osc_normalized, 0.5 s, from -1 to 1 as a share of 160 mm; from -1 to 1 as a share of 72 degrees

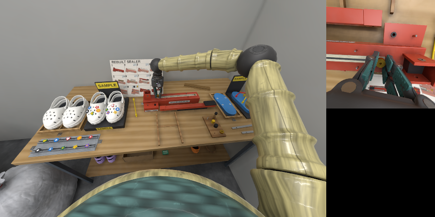R 802 94 84, 0 0 -100, 5 100 0, 20. Base. Camera 132 6 609, 70 5 -71, 7 -100 0

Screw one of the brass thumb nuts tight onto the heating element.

[0.000, 0.003, 0.000, 0.010, 0.000, -0.775, 0.72, 0.000, 0.000, 0.000]
